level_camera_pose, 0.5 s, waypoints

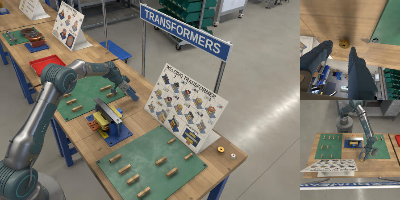R -65 897 1153, 54 81 23, -40 0 92, 48. Base. Camera 929, 3 63 77, 100 -4 0
R484724538554581523460500592048 B500500500

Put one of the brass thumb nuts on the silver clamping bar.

R488729539554581524459501591048
